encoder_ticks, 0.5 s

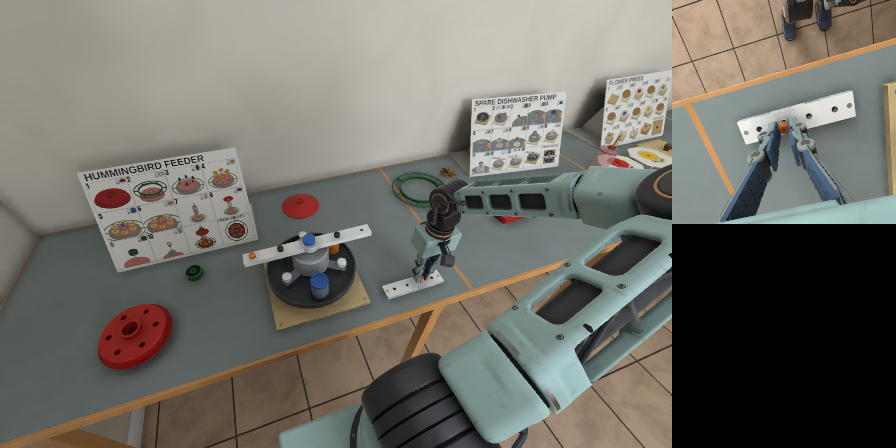R joints 85 61 61 115 109 -54 -164, 374 -268 46, 0 1 -100, 0 100 1, 15. Torso joints 438. Base. Camera -3 110 727, 67 -22 -71, -31 -95 0
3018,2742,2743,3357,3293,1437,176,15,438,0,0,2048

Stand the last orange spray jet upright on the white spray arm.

2997,2623,2833,3342,3455,1373,370,0,438,0,0,2048
